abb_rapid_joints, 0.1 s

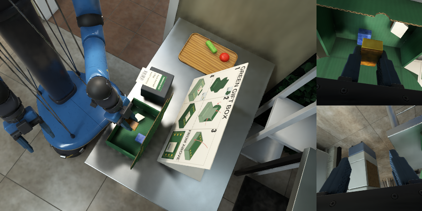R joints 9 -40 141 0 -66 0, 320 -255 139, 57 -9 -82, 16 99 0, 70. L joints -37 6 101 -23 -87 47, 497 8 105, 48 12 -87, -23 97 0, 30. Torso joints 736. Base. Camera 692 -184 991, -17 33 -93, 75 65 9
T_ROB_R: MoveAbsJ [9.2,-40.2,141.0,0.1,-65.6,-0.3], vmax, fine, tool0;
T_ROB_R: g_MoveTo 70.0;
T_ROB_L: MoveAbsJ [-37.0,5.5,101.3,-22.6,-87.0,47.3], vmax, fine, tool0;
T_ROB_L: g_MoveTo 30.4;
Set_torso [735.8];
Set_base [0.0,0.0,0.0];

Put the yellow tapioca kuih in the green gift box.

T_ROB_R: MoveAbsJ [9.5,-40.1,141.0,0.3,-65.6,-0.5], vmax, fine, tool0;
T_ROB_L: MoveAbsJ [-36.9,5.5,101.4,-22.4,-86.9,47.1], vmax, fine, tool0;
T_ROB_L: g_MoveTo 27.6;
